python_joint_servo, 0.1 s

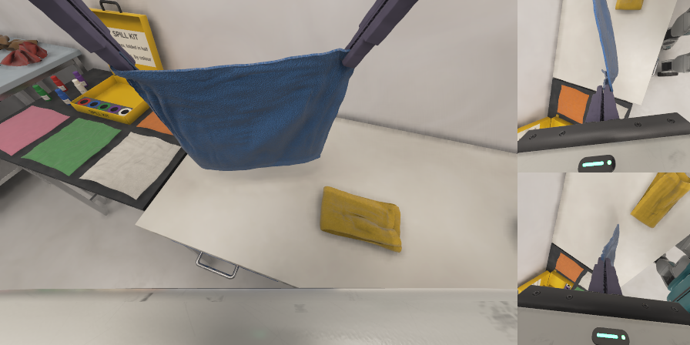R joints 139 43 -112 97 -54 79 -46, 475 -154 1214, 24 27 -93, -96 -6 -26, 3. L joints 122 55 -86 103 112 -94 -34, 451 212 1214, 27 -24 -93, -96 -6 -26, 3. Torso joints 391. Base. Head 0 54. Camera 143 0 1350, 58 0 -81, 0 -100 0
right.servo_j([2.428, 0.749, -1.951, 1.685, -0.949, 1.371, -0.799])
right.gripper.move(0.003)
left.servo_j([2.136, 0.958, -1.493, 1.798, 1.961, -1.647, -0.602])
left.gripper.move(0.003)
torso.move(0.391)
base.move(0.000, 0.000, 0.000)
head.move(-0.002, 0.950)

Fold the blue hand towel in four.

right.servo_j([2.402, 0.705, -1.932, 1.653, -0.942, 1.364, -0.821])
right.gripper.move(0.000)
left.servo_j([2.144, 1.003, -1.487, 1.826, 1.958, -1.666, -0.581])
left.gripper.move(0.000)
base.move(0.000, 0.000, -0.032)
head.move(0.001, 0.950)
